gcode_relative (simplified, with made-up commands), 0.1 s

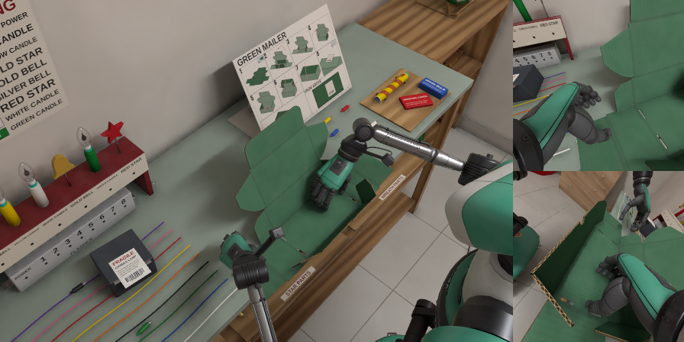R 468 -247 17, 1 0 -100, 25 97 0, 62, tips 15 8 124, 21 85 125, 4 85 125, -13 86 122, -28 87 109. L 571 31 52, -9 -50 -86, -97 22 -2, 60, tips 15 -10 124, 21 -84 125, 4 -84 125, -13 -85 122, -28 -87 109. Base. Camera 221 587 1142, 33 -55 -76, -86 -51 0

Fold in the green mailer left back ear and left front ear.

T1 G91 G1 X0.0 Y0.0 Z0.0 A0.0 B0.0 C0.0 S61.8
T1 M100 (thumb) 1.6 0.3 -0.7
T1 M100 (index) 1.0 0.5 -1.3
T2 G91 G1 X0.0 Y0.0 Z0.0 A0.0 B0.0 C0.0 S59.8
